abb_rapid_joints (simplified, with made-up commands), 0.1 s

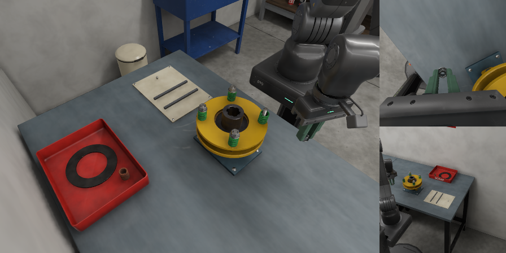R joints -42 27 107 0 46 -22, 383 208 110, 0 0 -100, 90 -44 0, 16. Torso joints 493. Base. Camera 843 299 581, -41 -49 -77, -76 65 -1
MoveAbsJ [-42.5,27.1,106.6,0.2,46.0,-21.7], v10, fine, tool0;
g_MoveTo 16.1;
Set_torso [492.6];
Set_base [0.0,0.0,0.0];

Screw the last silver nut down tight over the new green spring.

MoveAbsJ [-39.3,24.1,105.0,0.1,51.0,-50.8], v200, fine, tool0;
g_MoveTo 7.6;
Set_base [0.0,-0.1,0.0];
